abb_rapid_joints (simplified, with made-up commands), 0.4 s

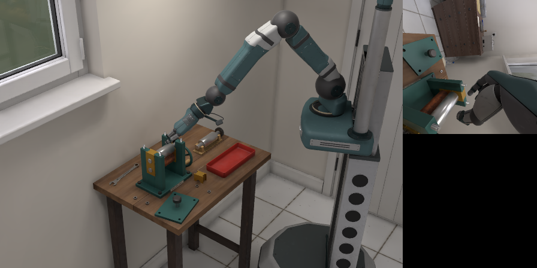R joints -27 33 109 -13 -54, 629 271 224, 59 -25 -77, 38 92 0, 27, tips 15 18 125, 15 76 126, 6 44 74. Torso joints 658. Base. Camera 168 1896 1266, 18 -84 -52, -98 -21 0
MoveAbsJ [-27.2,32.6,108.5,-12.9,-54.0], v10, fine, tool0;
g_MoveTo 27.0;
Set_thumb [14.7,17.7,124.6];
Set_index [14.9,75.7,125.7];
Set_middle [6.2,43.8,73.9];
Set_torso [657.6];
Set_base [0.0,0.0,0.0];

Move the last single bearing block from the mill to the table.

MoveAbsJ [-27.2,44.6,88.3,-2.4,-49.6], v300, fine, tool0;
g_MoveTo 27.1;
Set_thumb [14.7,17.8,124.6];
Set_index [14.9,76.0,125.6];
Set_middle [6.2,43.9,74.2];
